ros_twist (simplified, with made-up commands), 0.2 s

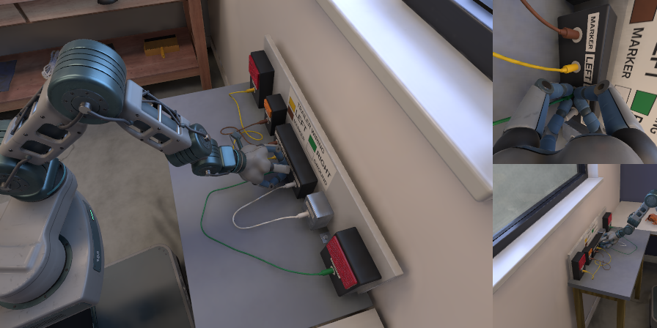R 687 42 859, 81 -8 -58, 34 -75 57, 9, tips 0 -18 157, 10 0 153, 0 10 153, -20 0 157. Base. Camera 410 -312 1556, 23 49 -84, 91 -41 0

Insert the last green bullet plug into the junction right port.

twist: {linear: {x: -0.008, y: 0.000, z: 0.021}, angular: {x: 0.00, y: 0.00, z: 0.00}}
gripper: {position: 0.015}
thumb: {thumb_x: 0.000, thumb_y: -0.022, thumb_z: -0.002}
index: {index_x: 0.022, index_y: 0.000, index_z: -0.001}
middle: {middle_x: 0.000, middle_y: 0.022, middle_z: -0.001}
ring: {ring_x: -0.023, ring_y: 0.000, ring_z: -0.001}
cmd_vel: {linear: {x: 0.000, y: 0.000}, angular: {z: 0.00}}
